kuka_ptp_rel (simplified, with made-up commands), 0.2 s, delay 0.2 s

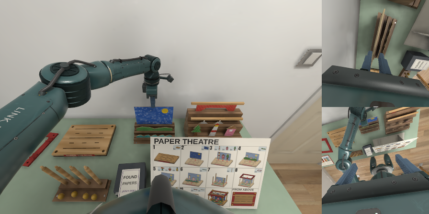R joints 149 -6 -123 40 -25 115 -137, 417 -5 662, 0 0 -100, 0 -100 0, 110. L joints 93 1 -109 42 106 -80 -51, 600 40 225, 0 1 -100, -100 0 0, 20. Torso joints 474. Base. Head 0 41. Camera 114 0 630, 75 0 -66, 0 -100 0

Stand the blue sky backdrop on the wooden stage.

R: PTP_REL {A1 0.00, A2 0.05, A3 -0.01, A4 0.04, A5 -0.01, A6 -0.02, A7 -0.02}
L: PTP_REL {A1 -1.64, A2 -0.66, A3 -0.02, A4 -1.52, A5 -0.73, A6 0.91, A7 -0.63}
